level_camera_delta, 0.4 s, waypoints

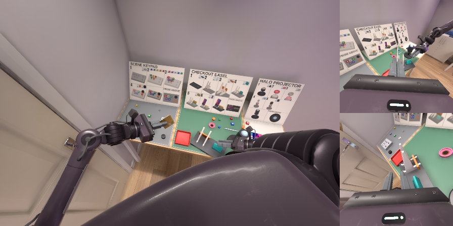R 280 695 291, -80 51 32, 58 50 65, 20. L -28 504 304, 83 34 43, 48 -4 -88, 0. Base. Head -28 54. Camera 843, 0 81 58, 100 0 0

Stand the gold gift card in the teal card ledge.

R448449511444510518500 L500500499500500500501 B500500500
